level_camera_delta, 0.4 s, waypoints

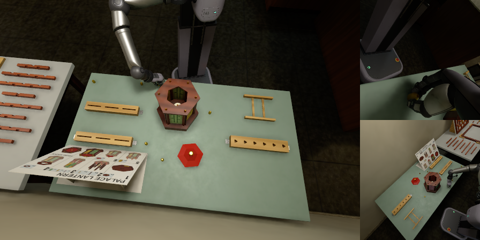R -121 848 562, -1 100 0, 91 0 40, 8, tips 13 26 104, 20 47 105, 5 47 105, -8 34 53. Base. Camera 865, 1 93 36, 100 -1 0

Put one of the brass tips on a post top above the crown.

R500470500500505500492t501515495i498492497m500493497r500500498
